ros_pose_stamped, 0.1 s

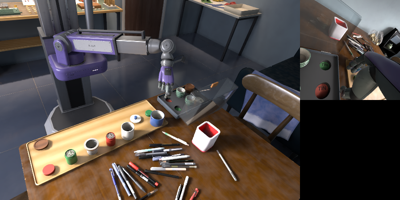R 655 324 99, 0 1 -100, 85 -52 0, 46, tips 15 17 122, 24 79 123, 6 78 123, -9 31 78, -18 32 70. Base. Camera 1216 -217 682, -61 47 -64, 54 84 10
pose: {position: {x: 0.6553, y: 0.3239, z: 0.0994}, orientation: {x: -0.872, y: -0.489, z: -0.002, w: 0.003}}
gripper: {position: 0.0465}
thumb: {thumb_x: 0.0154, thumb_y: 0.0170, thumb_z: 0.1217}
index: {index_x: 0.0239, index_y: 0.0786, index_z: 0.1230}
middle: {middle_x: 0.0063, middle_y: 0.0783, middle_z: 0.1227}
ring: {ring_x: -0.0088, ring_y: 0.0313, ring_z: 0.0784}
little: {little_x: -0.0183, little_y: 0.0324, little_z: 0.0699}
base: {forward: 0.0000, left: 0.0000, turn_left: 0.000}

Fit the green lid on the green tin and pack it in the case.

pose: {position: {x: 0.6616, y: 0.2823, z: 0.0996}, orientation: {x: -0.925, y: -0.380, z: 0.000, w: 0.000}}
gripper: {position: 0.0481}
thumb: {thumb_x: 0.0155, thumb_y: 0.0158, thumb_z: 0.1219}
index: {index_x: 0.0241, index_y: 0.0791, index_z: 0.1230}
middle: {middle_x: 0.0065, middle_y: 0.0788, middle_z: 0.1227}
ring: {ring_x: -0.0090, ring_y: 0.0313, ring_z: 0.0782}
little: {little_x: -0.0180, little_y: 0.0328, little_z: 0.0707}
base: {forward: -0.0001, left: 0.0001, turn_left: -0.001}
